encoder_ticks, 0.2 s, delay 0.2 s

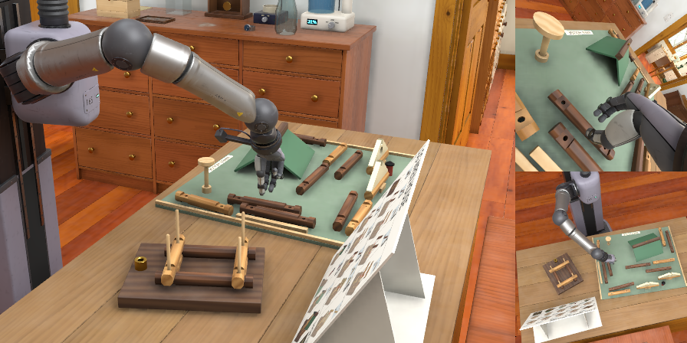R joints 116 24 35 82 -21 -39 -68, 538 -68 58, -3 -14 -99, 20 97 -15, 21, tips 13 23 104, 20 58 105, 5 57 105, -8 34 55. Torso joints 732. Base. Camera 738 -1376 643, -15 91 -38, 99 17 2
3370,2321,2443,2977,1813,1606,1277,21,13,23,104,20,58,105,5,57,105,-8,34,55,732,0,0,2048

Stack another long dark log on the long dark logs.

3318,2316,2443,2959,1809,1640,1258,24,13,21,104,20,58,105,5,58,105,-8,34,56,732,0,0,2048
